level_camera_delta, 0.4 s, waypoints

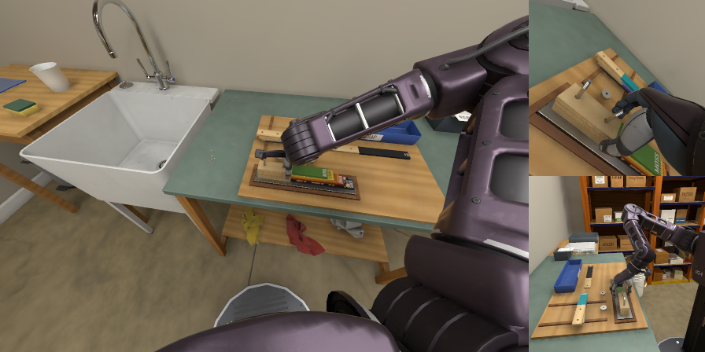R 70 387 337, 0 100 0, 17 0 99, 46, tips 13 10 105, 20 69 105, 5 68 105, -8 33 56, -18 33 50. Base. Camera 1305, 0 79 62, 100 0 0

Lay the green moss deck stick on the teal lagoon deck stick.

R500500500500501501470t500514500i500485500m500485500r500500499l500500500 B500500500
